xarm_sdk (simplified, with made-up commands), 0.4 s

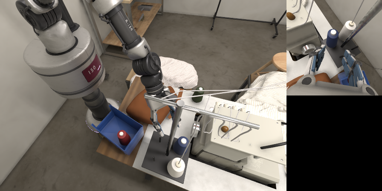R 637 -192 262, 44 -38 -82, -67 -74 -2, 65. Camera 667 -420 810, -26 50 -83, 93 36 -8
arm.set_servo_cartesian([637.3, -191.8, 262.1, -178.5, -35.1, -43.3])
arm.set_gripper_position(459)

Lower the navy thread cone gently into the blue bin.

arm.set_servo_cartesian([694.4, -214.4, 239.5, -180.1, -37.2, -34.5])
